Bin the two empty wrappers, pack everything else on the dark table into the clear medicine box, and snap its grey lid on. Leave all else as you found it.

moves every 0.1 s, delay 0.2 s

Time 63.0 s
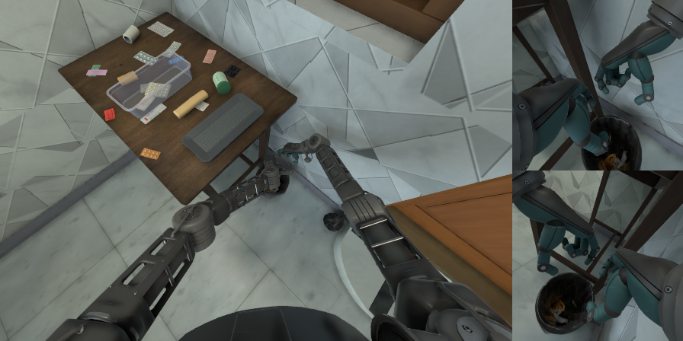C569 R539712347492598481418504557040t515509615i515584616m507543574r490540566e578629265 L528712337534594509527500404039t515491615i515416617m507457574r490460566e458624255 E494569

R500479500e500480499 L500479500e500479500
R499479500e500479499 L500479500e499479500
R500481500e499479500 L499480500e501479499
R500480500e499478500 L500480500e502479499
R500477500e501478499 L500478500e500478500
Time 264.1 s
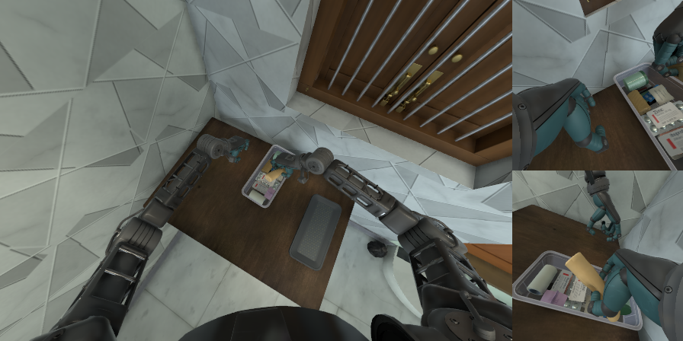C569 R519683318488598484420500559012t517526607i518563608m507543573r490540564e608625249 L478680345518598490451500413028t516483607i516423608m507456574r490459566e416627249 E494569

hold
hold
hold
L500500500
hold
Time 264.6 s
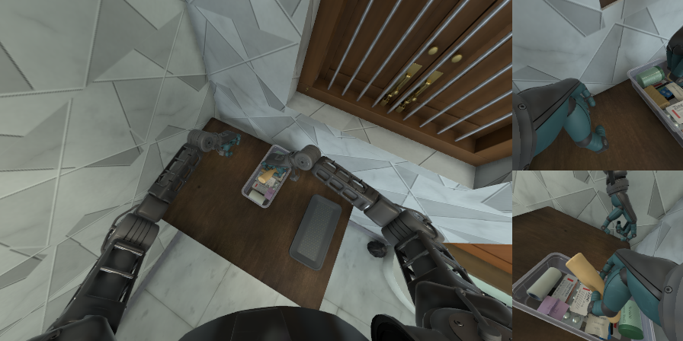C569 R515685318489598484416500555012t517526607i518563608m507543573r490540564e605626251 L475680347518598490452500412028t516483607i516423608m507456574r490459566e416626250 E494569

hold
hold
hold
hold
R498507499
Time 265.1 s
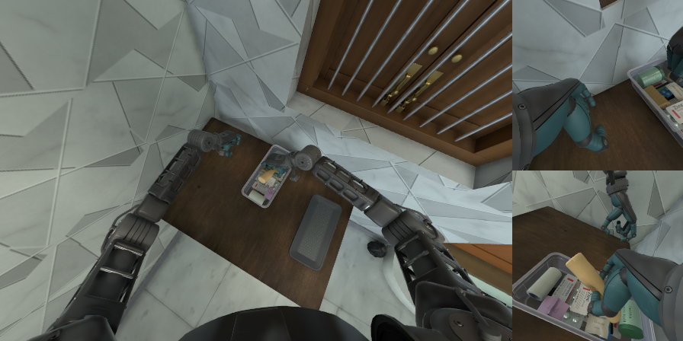C569 R515685318489598484417500555012t517526607i518563608m507543573r490540564e605626251 L475680347518598490452500412028t516483607i516423608m507456574r490459566e416626250 E494569

R495515498
R493526497
R494532498
R497532499
R499527500
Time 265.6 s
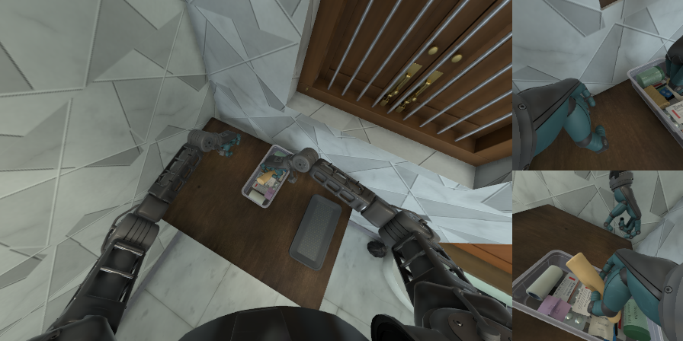C569 R514692317489598483417500555012t517526607i518563608m507543573r490540564e601628250 L475680347518598490452500412028t516483607i516423608m507456574r490459566e416626250 E494569

R500520500
R500516500i500498499
R500509500t500499500i500502500r500500501
R500504500t499495500i499509500m500500501r500500502
Rt498492500i498512499m500500502
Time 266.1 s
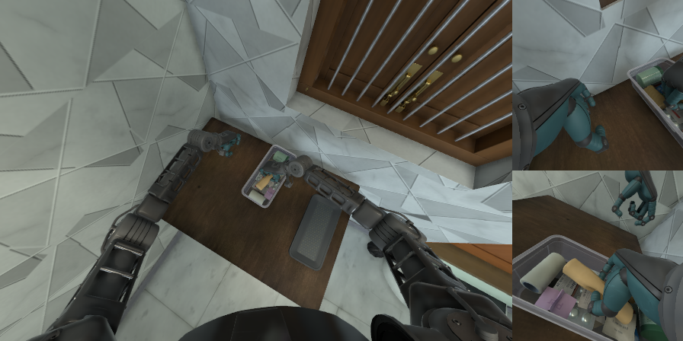C569 R513703317489598484417500555012t517526607i518563608m507543573r490540564e598631250 L475680347518598490452500412028t516483607i516423608m507456574r490459566e416626250 E494569

Rt498493499i499511499
R500500500i499506499
Rt500499500i500502500
hold
hold
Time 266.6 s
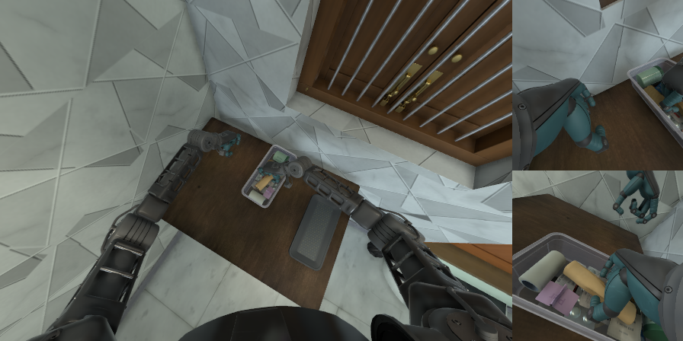C569 R513704317489598484417500555028t516518606i516577607m507543574r490540566e598631250 L475680347518598490452500412028t516483607i516423608m507456574r490459566e416626250 E494569

hold
hold
hold
hold
hold
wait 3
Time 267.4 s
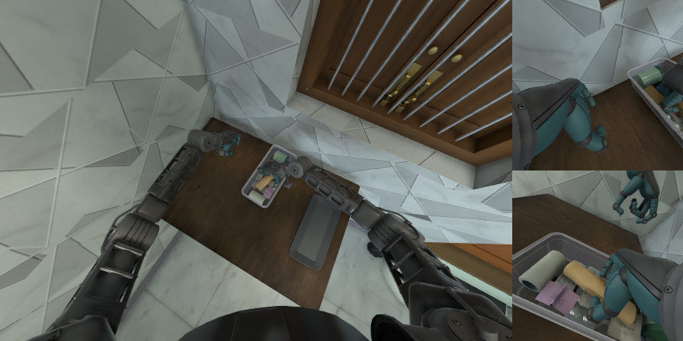C569 R513704317489598484417500555028t516517607i516577608m507543574r490540566e598631250 L475680347518598490452500412028t516483607i516423608m507456574r490459566e416626250 E494569

hold
hold
hold
hold
hold
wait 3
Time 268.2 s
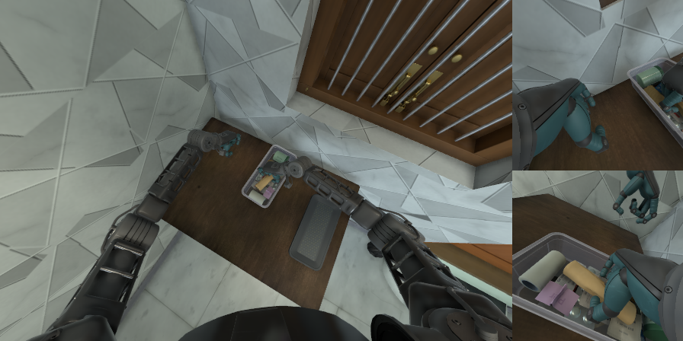C569 R513704317489598484417500555028t516517607i516577608m507543574r490540566e598631250 L475680347518598490452500412028t516483607i516423608m507456574r490459566e416626250 E494569

hold
hold
hold
hold
Re502497505
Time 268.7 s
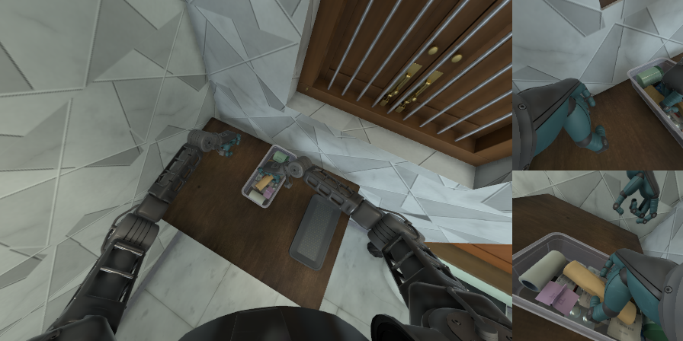C569 R513704317489598484417500555028t516517607i516577608m507543574r490540566e598631250 L475680347518598490452500412028t516483607i516423608m507456574r490459566e416626250 E494569

Re505492509
Re507488513
Re507486514
Re506488513
R500500500
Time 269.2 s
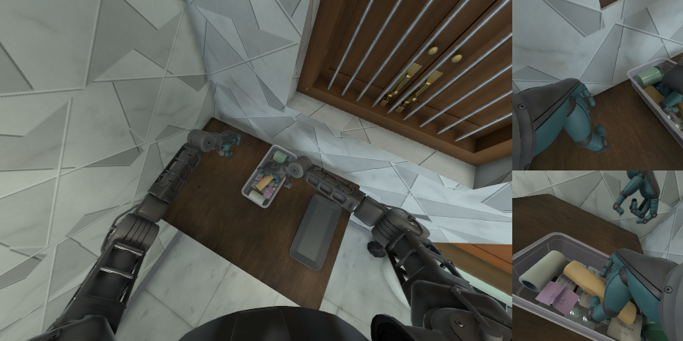C569 R513704317489598484417500555028t516517607i516577608m507543574r490540566e600627254 L475680347518598490452500412028t516483607i516423608m507456574r490459566e416626250 E494569

hold
hold
hold
R500490501
R500478500
R500463501
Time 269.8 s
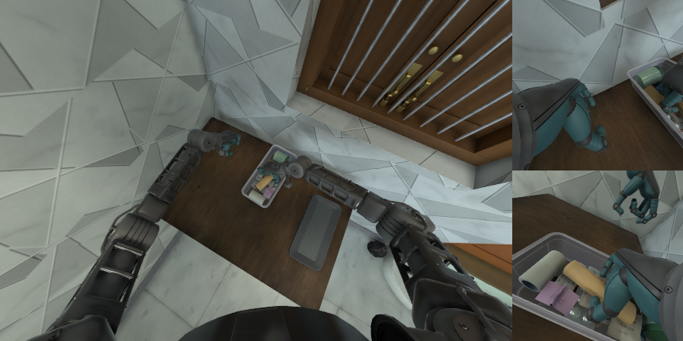C569 R513704317489598484417500555028t516517607i516577608m507543574r490540566e601625256 L475680347518598490452500412028t516483607i516423608m507456574r490459566e416626250 E494569

R502456498t500496503i499505505 L501500499t500504504i499495505
R511462490500506500500t500491512i499513517 L507500492t500509512i499486516
R523476479500513500500t500482517i499524516 L516501482t500518516i499476515
R537491465499520500500t500476512i500519508 L530503468t500524511i500481508
R545498456499525500500t501481504i501512500 L540503457t501518504i501488500
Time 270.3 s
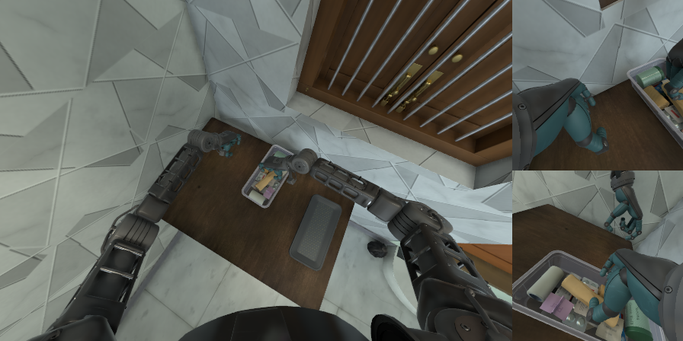C569 R516686315488598485420499559040t516511615i515588621m507543574r490540566e612619252 L476680346518598491452500412040t516489616i515411621m507456574r490459566e415627248 E494569

R550500453500527500500t499490499 L546503451t500509500i500496499
R550500452500528500500t499496499 L547502449t499504500
R549500454500528500500 L547502449
R548501455500527500500 L546502451
R547501456500527499500 L545503452e515514482
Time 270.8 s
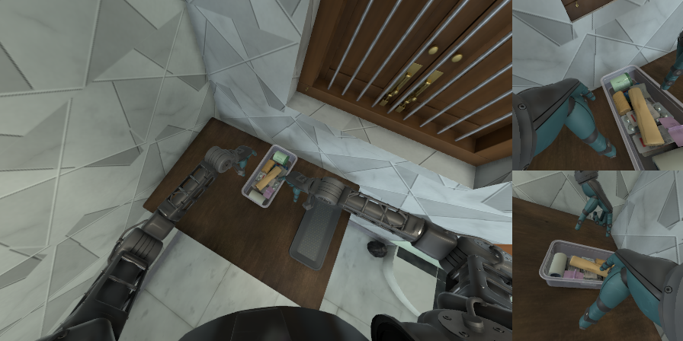C569 R538685294482598491452500588071t515488623i516605624m507543574r490540566e633609226 L497681324518598491452500412071t516511623i515395623m507456574r490459566e418636237 E494569

R546501456500526499500 L544502453
R545500456500526500500 L544502453
R547501455500526500500 L545502452
R548501454500527500500 L547502450
R548500453501528500500 L548502449500501500500
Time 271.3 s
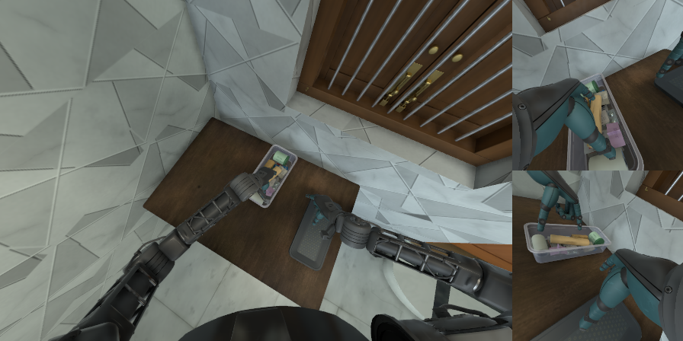C569 R562684272480598499496500600072t515487623i516605624m507543574r490540566e643587214 L519682300518598491452500412071t515512623i515394623m507456574r490459566e427643227 E494569

R546502455501529500500 L546505450
R544507457500530500500 L545508452e528506481
R536519465500524500500 L535519461
R525532476e500520473 L523532474
R512537488 L510539488
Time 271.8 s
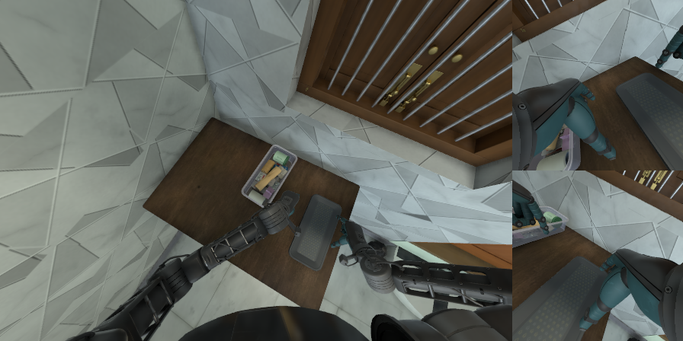C569 R586687249482598510546499589072t515487623i516605624m507543574r490540566e645575220 L543687273518598490452500412071t515512623i515394623m507456574r490459566e441647216 E494569

R504533497 L503535496
R501522499499501500500 L499522500
L499510500
R500502500
hold
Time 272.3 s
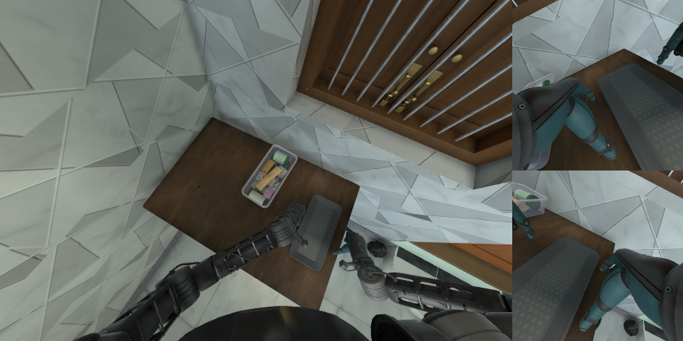C569 R589701246482598510549500587072t515487623i516605624m507543574r490540566e644586209 L546700270518598490452500412071t515512623i515394623m507456574r490459566e443647213 E494569

hold
hold
hold
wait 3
R502509500 L505509500
R504518500 L509517499
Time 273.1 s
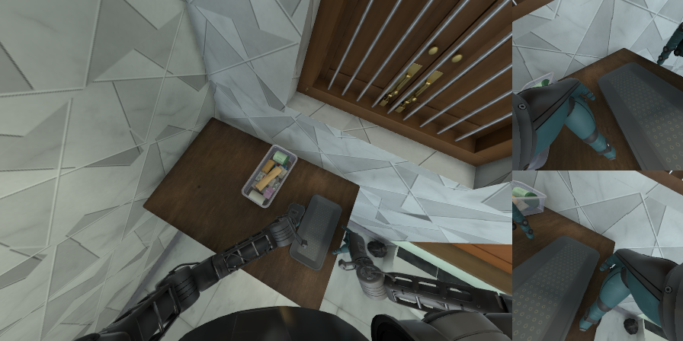C569 R589701246483598510549500587072t515487623i516605624m507543574r490540566e644586209 L546700270518598490452500412071t515512623i515394623m507456574r490459566e443647213 E494569

R503523499 L509522498
R500521500 L506520497
R495513503 L506513497
R492505504 L508505496
R492500505 L509501495e505499504
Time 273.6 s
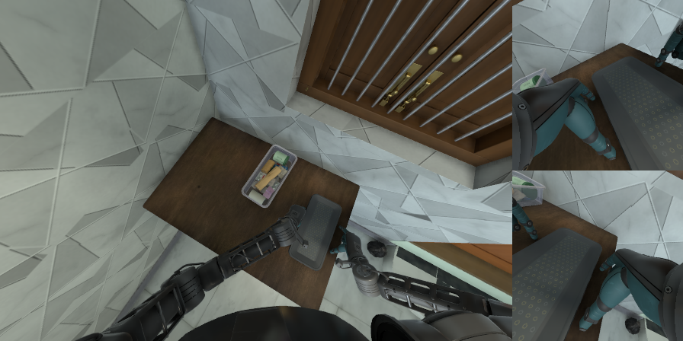C569 R589710247482598510549500587072t515487623i516605624m507543574r490540566e641593202 L549709270518598490452500412072t515512623i515394623m507456574r490459566e448647213 E494569

R492501505 L508501495e503499508
R492501504 L506501496e502499509
R493500504t503502501 L507501495i502501501e503499507
R494500503t505502501 Lt504499501i504501501
Rt507502501 L505501496500501500500t506499501i505501501
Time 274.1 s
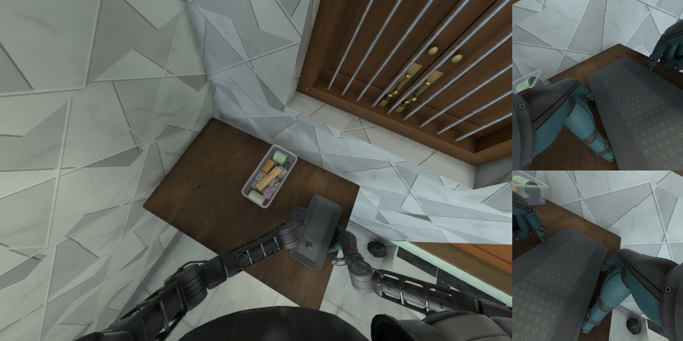C569 R586710248483598509549500587073t510487622i512606623m507543574r490540566e640596201 L552709268517598491452500412073t511513622i512394623m507456574r490459566e449647216 E494569

Rt509502502i505500501 L504501496t507498501i506501501
Rt510502502i506500501 Lt509498501i507501501
Rt511503502 Li508501501
Rt512503502i507499501 Lt510498501i508503501
Rt512503502i507499501 Lt510498501i508504502
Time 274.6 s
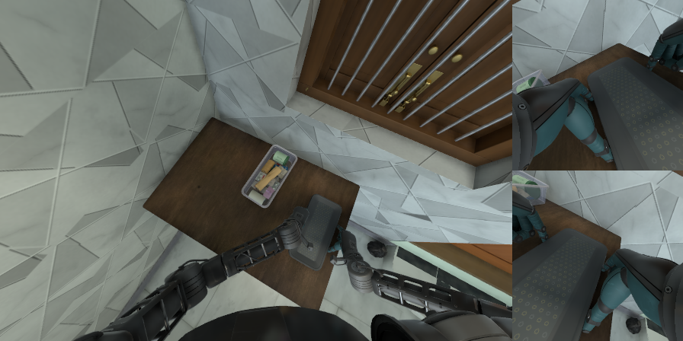C569 R586710248483598509549500587073t510487622i512606623m507543574r490540566e640596201 L552709268516598491452500412073t511513622i512394623m507456574r490459566e449646216 E494569

Rt513503502i507499501 Lt511497502i508506503
Ri507499501 Lt511497501i508507503
Rt514503501i508499501 Lt512496501i508509503
Li507510503
Rt514504501 Li507511504
Rt514504501i507498501 Lt512496501i507513504
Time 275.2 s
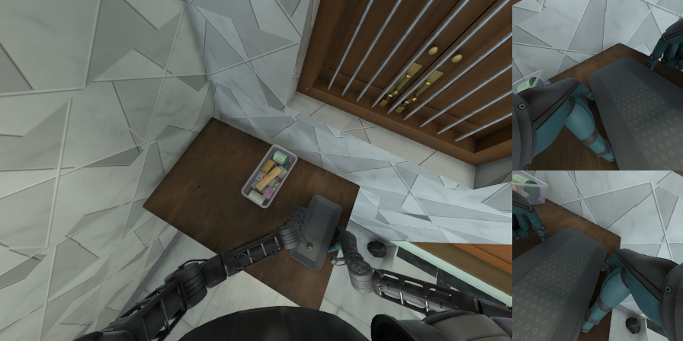C569 R587710248483598509549500587073t512487623i514606623m507543574r490540566e640596201 L552709269516598492452500412072t513513622i515395623m507456574r490459566e449646216 E494569

Rt516504501i507498501
R493500504t515504502i507497502
Rt516504502i507496502
Ri507494502 Lt512496501
Ri507493502 Lt511496501
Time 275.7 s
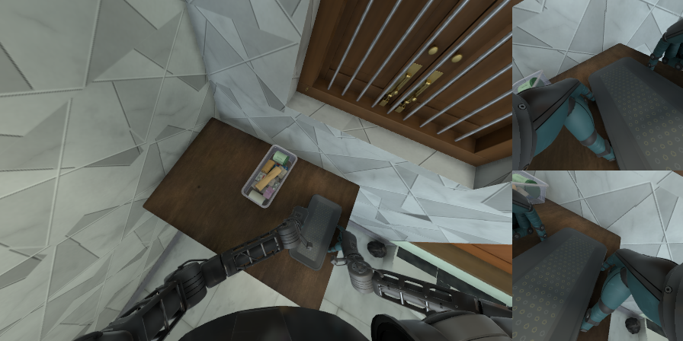C569 R587710248484598509549500587072t514487623i515605624m507543574r490540566e640596201 L552709269517598492452501412072t514513622i515396624m507456574r490459566e449647216 E494569

Ri507493503
R492499504t515505502i506492503 L506500493t510495501
R492492504t515506502i506491503 L506493493e500499506
R492484504i506490503 L506485493e496497512
R493478504t515507502 L508478494t509496500e496497512
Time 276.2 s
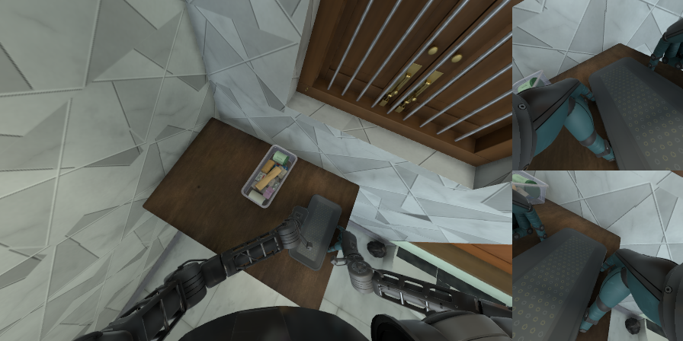C569 R587709248484598509549500587072t515486622i515603624m507543574r490540566e640595202 L552708269516598492452500412071t513512622i515397624m507456574r490459566e448646217 E494569

R494477505i506491503 L509475495
R494484504t514509503i506491503 L509482494t507496501
Lt505496501
Rt512511503i506492502 Lt507495502
Lt506494502
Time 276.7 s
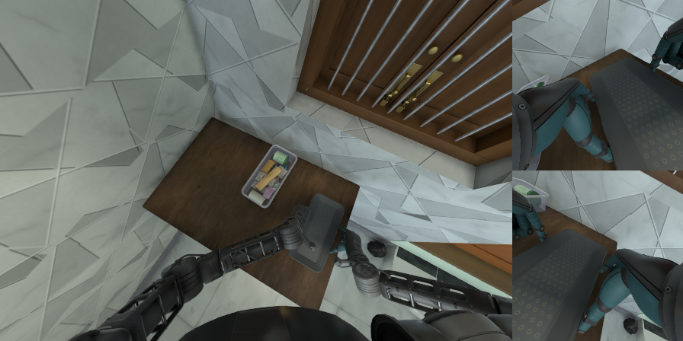C569 R586701248484598509549500587072t517484622i515600626m507543574r490540566e643589206 L552701269516598491453500412071t510514621i515398625m507456574r490459566e446646220 E494569

Rt511511503i507494501
Rt510511503 Lt509495502
Rt510511503 Lt507494502
Rt509512503i506494502 Lt510495502
Ri506493502
Ri506492502
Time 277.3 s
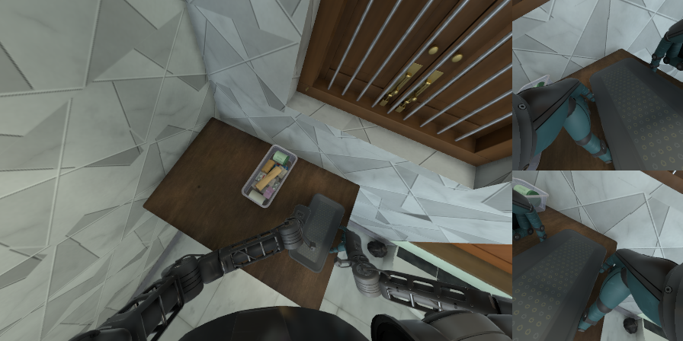C569 R586701248484598509549500587070t516487623i515600625m507543574r490540566e643589206 L552701269516598491453500412071t510514621i515398625m507456574r490459566e446646220 E494569

Ri506491503 Lt508495502
Rt509510503 Lt507494502
Lt509495502
Rt509509503 Lt508495502
Rt509508502i506494501 Lt507495502
Rt509507502 Lt509495502
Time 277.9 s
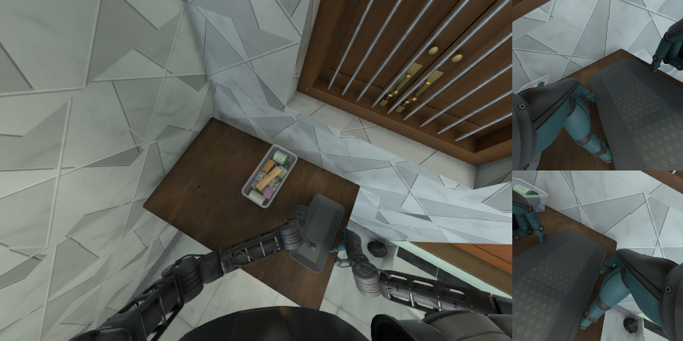C569 R586701248484598509550500587065t516490624i515598626m507543574r490540566e643589206 L552701269516598491453500412071t510514621i515399625m507456574r490459566e446646220 E494569

Rt509506502i507496501 Lt508495502
Lt505494502
R493496506t509505502i506495502 L506495496t509495502
R489489511 L503489501
R484482518t509504501 L498481507
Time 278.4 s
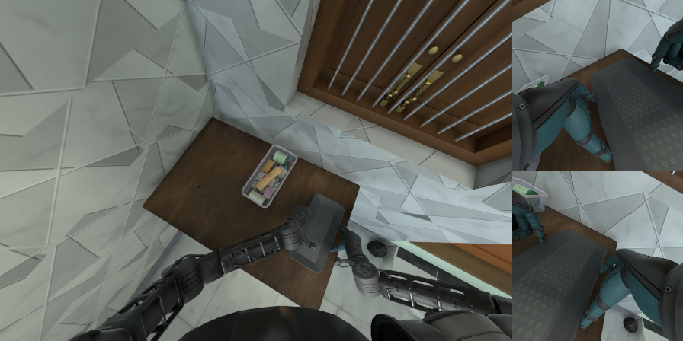C569 R586701248484598509550500587065t516491624i515598626m507543574r490540566e643589206 L552701269516598491453500412070t509513621i515399625m507456574r490459566e446646220 E494569

R479474525t509503501 L492474514
R474471529 L487471519
R469474533501499501500t510502501i507496501 L483474524
R466481537 L481480529
R464489540501500501500i507497501 L478488532499503499500t508495502e481491521
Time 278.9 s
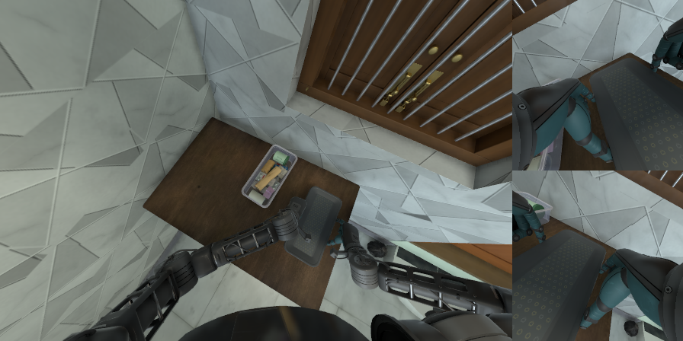C569 R579691258484598509550500587066t515489624i515598626m507543574r490540566e643589209 L544690278516598491453500412070t510514621i515400625m507456574r490459566e440644225 E494569

R463494541t509502501 L477494534499504498500t509495502e480490522
R462498542501501502500 L476498535e481489520
R462499542e470553504 L475500534
R462499541e467549511 L476500534499503499500
R463499542501500501500t509502501e465546516 L476500535499504499500
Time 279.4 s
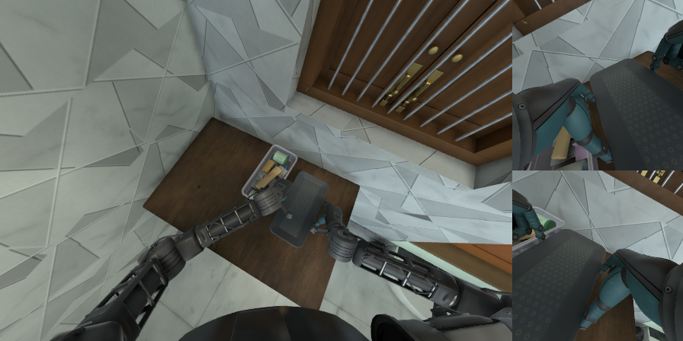C569 R563689276484598509552501586067t515489623i516597626m507543574r490540566e633611206 L529688297516598491451500413070t510514621i515400625m507456574r490459566e430640235 E494569

R462499542501501501500e462543519 L476499535
R462500542e461539523 L475500535500503499500
R462500541502500501500t509502501i506498501e461534525 L476500534500503499500
R463499541501501501500e460529527 L477500535500504498500t507495502
R463498541e459525529 L477499535t508495502
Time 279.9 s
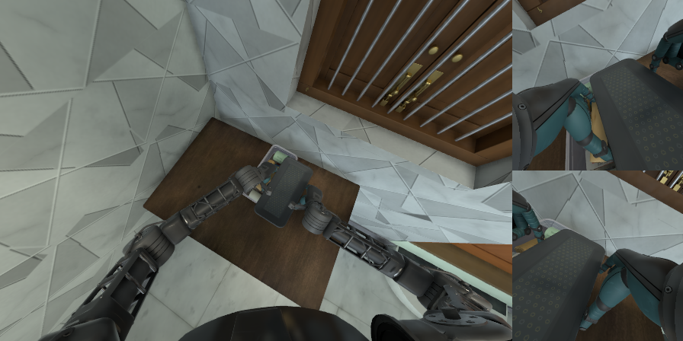C569 R547690295485598510553500585067t515488623i516597626m507543574r490540566e615631215 L514689317516598490449499414070t511514621i515400625m507456574r490459566e423633243 E494569

R463499540501501502500e461520530 L477499534
R469499534i505499500 L482500527499503499500i507508502
R475498526 L489500519
R485498515t509502500i505500500 L498499508
R491498507
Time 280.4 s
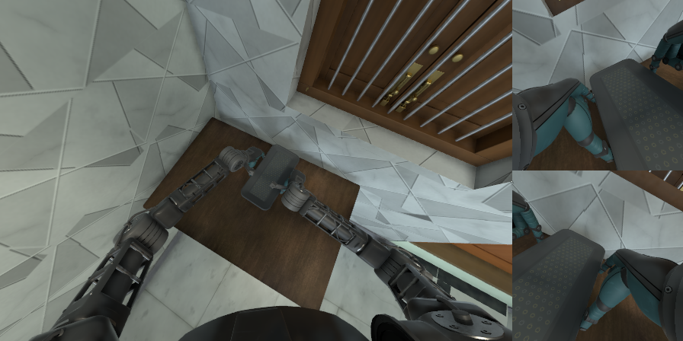C569 R534690311484598510555500583067t515488623i516597626m507543574r490540566e599639227 L500689333516598489447499415070t511514622i515400625m507456574r490459566e421627250 E494569

Ri504499501
R495498503i504498501 Lt509496501
Rt509501501i504497501 Lt507497500
hold
Rt510501501 Lt508498500
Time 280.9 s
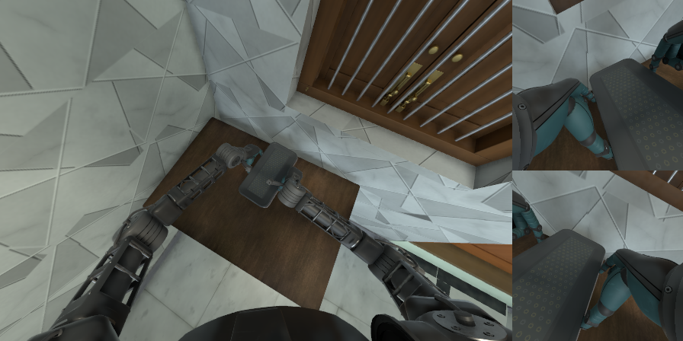C569 R533690312484598510555500584067t514488623i516597626m507543574r490540566e598640228 L499689335516598489447499415067t512511622i516400625m507456574r490459566e421627251 E494569

Lt507498501
Lt509498501
Lt507498501
Rt511502501i505498501 Lt507497501
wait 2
Li506508502
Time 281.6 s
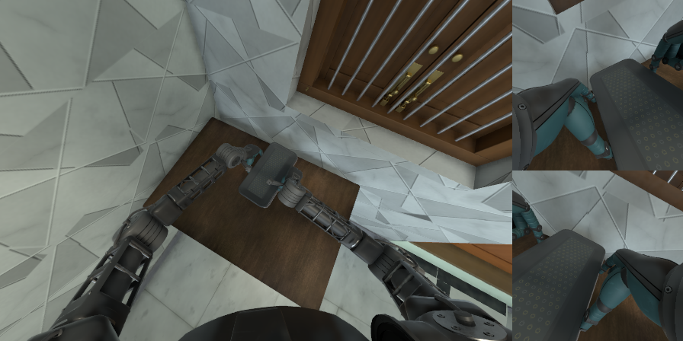C569 R533690312484598510555500584067t515488623i515596626m507543574r490540566e598640228 L499689335516598489447499415067t512510622i516401625m507456574r490459566e421627251 E494569

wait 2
Rt511503501
hold
Ri505499501
Rt511503500
hold
Ri505499500
Ri505500500
Rt511503501 Li505508502
hold
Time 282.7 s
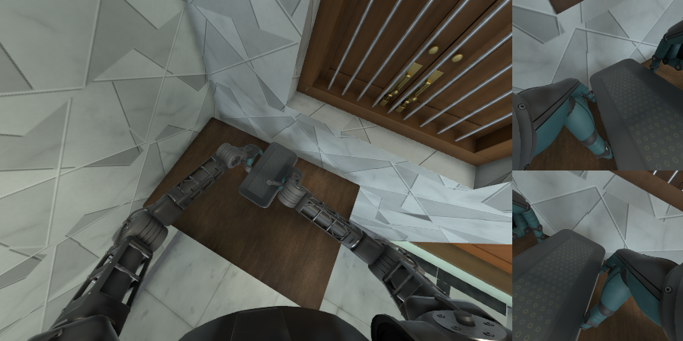C569 R533690312484598510555500584067t515489623i515597626m507543574r490540566e598640228 L499689335516598489447499415066t512510622i515401625m507456574r490459566e421627251 E494569

Rt512504501
Rt512504501 L508500495
R496495507498500497500t512503500 L509502499497502495500
R496489513494500492500t512502500i505498501 L510505505493502490500
R496489516494500492500 L509506507493502489500
R495495511497500496500i504497501 L509506503
R496503503 L509506496
R496504501t512501500 L509505493
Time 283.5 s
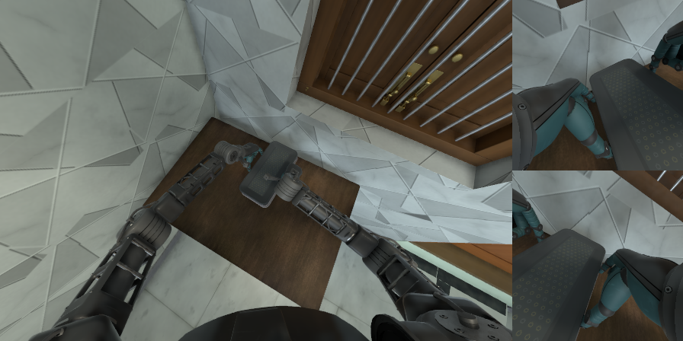C569 R533687316494600504555500584066t515490623i516598626m507543574r490540566e594640234 L500691338525595483446499416066t512510622i515400625m507456574r490459566e425626253 E494569

R494502501 L507502493
R492500499 L505499491
R491500496 L504499488i506508502
R491500496t513502500 L504499488
R493499499 L506499491
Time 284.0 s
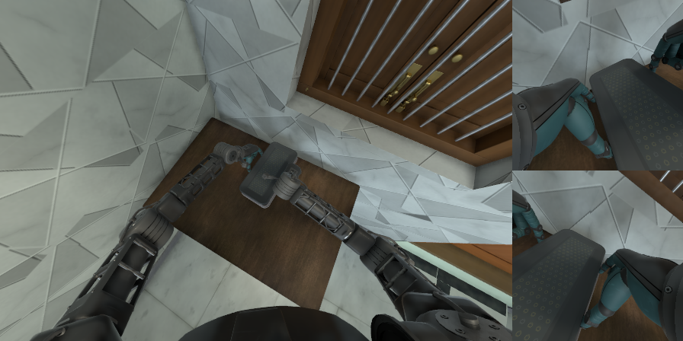C569 R533689314495600503555500584066t515489623i516597626m507543574r490540566e593640233 L500693336526595483446499416066t512510622i515400625m507456574r490459566e424627252 E494569

R493500500502500500500i503497501 L507500493501501498500
R494500500 L507501493
R494501500502500500500t513501500 L507501492501502497500
R496500501 L509500493
R498499501t512502500 L511499492
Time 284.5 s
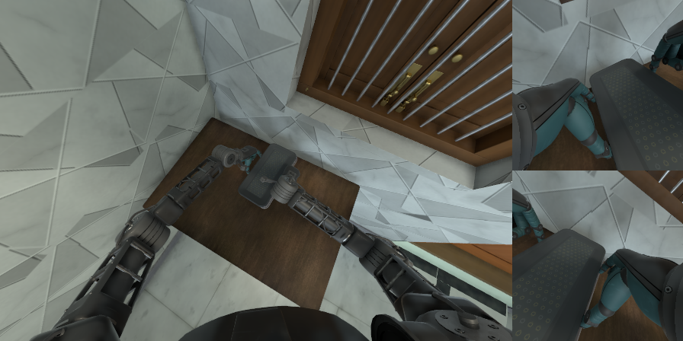C569 R531690312496600505554498584066t516489623i516597626m507543574r490540566e593641232 L498694334526595484447501415066t511510622i515400625m507456574r490459566e422628250 E494569

R500498500t511502500i504497501 L513499492500501499500
R501498499t510502500 L513499491i507509502
R501499500t510502500 L514499491
R501499500t510502500 L513498492
R500502500502500503500t508502500 L513498492501502500500
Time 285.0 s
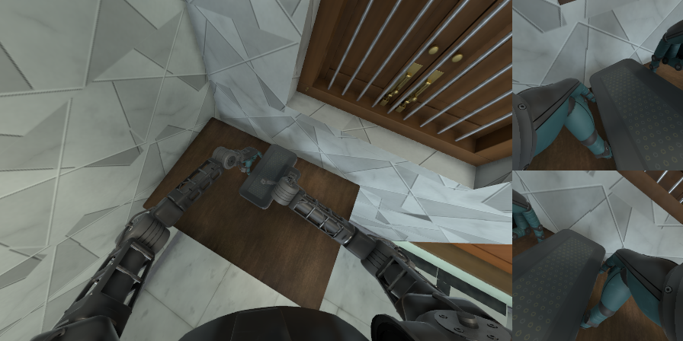C569 R533690311496600505554498584066t515489623i515597626m507543574r490540566e594640231 L500694333527595485447501415066t512510622i516400625m507456574r490459566e422629249 E494569

R500506500504500506500t507502500 L512499493503502503500
R500509500505500507500t506502500 L512499493504502504500
R499507500504500506500t503502500 L511499493503502504500
R500505499t502502500 L508500495502502502500
R502502498501499503500t506502501 L503502498
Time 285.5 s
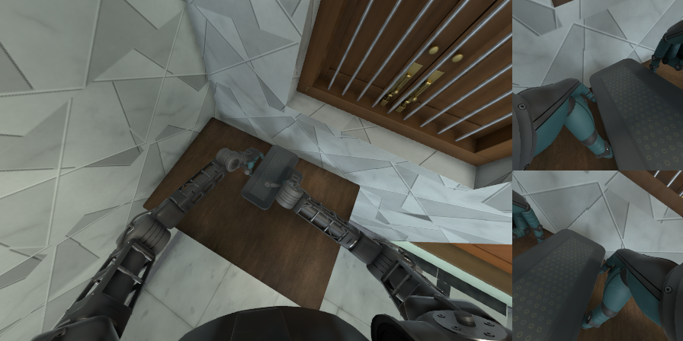C569 R535693310491599509555497584066t513490622i515597626m507543574r490540566e598640227 L502694332522597488447502415066t513510622i516401625m507456574r490459566e422629249 E494569

R506501496501499502500t502502501e510495497 L498503501i505507502
R508500494t505502501 L494502503
R509497494 L492498504i503505502
R508491494t502497501i499503500 L492492504t498503501
R505485498t499496500i497509498 L495486504t497504500i496491498
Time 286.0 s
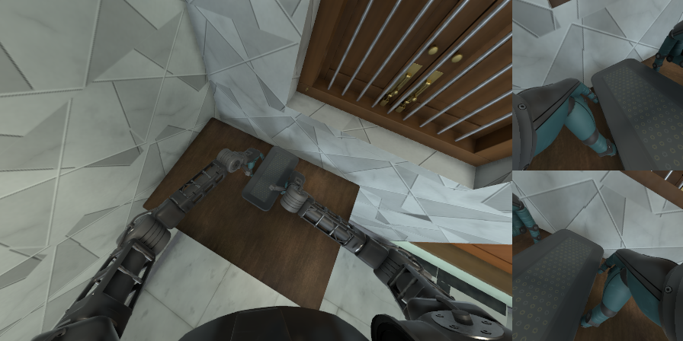C569 R538693308487599511554498584062t517492623i519594627m507543574r490540566e602638224 L500694333521597489446502416061t519508623i521408627m507456574r490459566e422629249 E494569

R502483499t498497500i496510497 L498482502i494487497
R500485500 L499484501t498501500
R500489499 L500488500i497495498
R500493500 L501493500i499497499
hold
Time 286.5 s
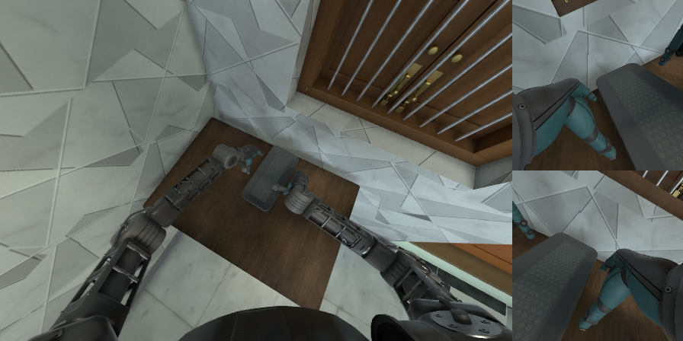C569 R539686307487599511554498584072t515488623i515605624m507543574r490540566e605637224 L499687334521597489446502416071t515513623i516397625m507456574r490459566e419627250 E494569

hold
hold
hold
R493503503501500502500 L505501494499500500500
R486505506502500505500 L511502487498500499500
R479507507503500507500 L516503481497500498500
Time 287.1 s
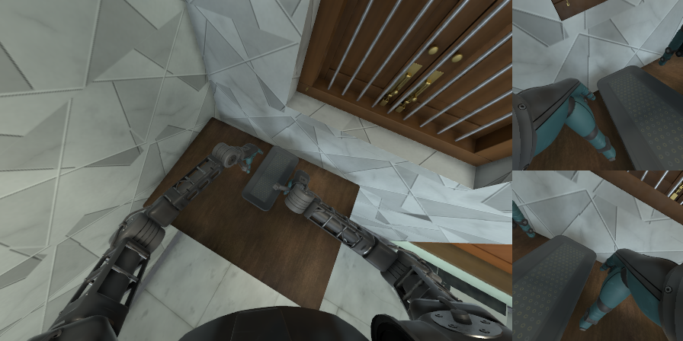C569 R538686308487598511554498584072t515488623i515605624m507543574r490540566e604637224 L499687334521597489446502416072t515513623i516394624m507456574r490459566e419627250 E494569

R478509508503500508500e490505503 L517505480497500498500
R483512506503500506500 L513508485
R492513504 L507511492
R497512500 L502511497
R499510499 L500510499
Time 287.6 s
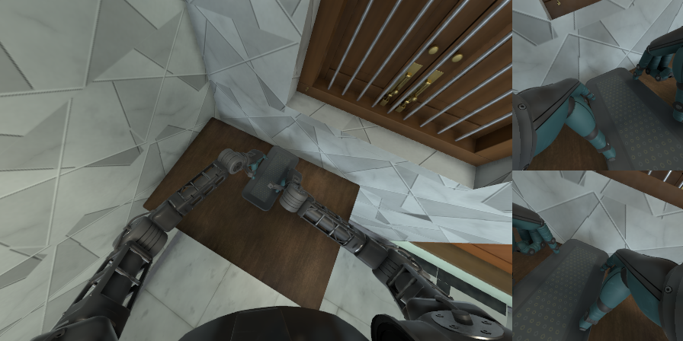C569 R530690311477596515555500584071t515488623i515605624m507543574r490540566e599640225 L506689326523596485446500416072t515513623i516394624m507456574r490459566e421630247 E494569

R500509499 L499510500
R500512498 L499512499499500500500
R500513498 L499513498t500497501
R500515497i501501500 L499515497i499498499
R500516496t501504502 L498516496t499494502i498497499
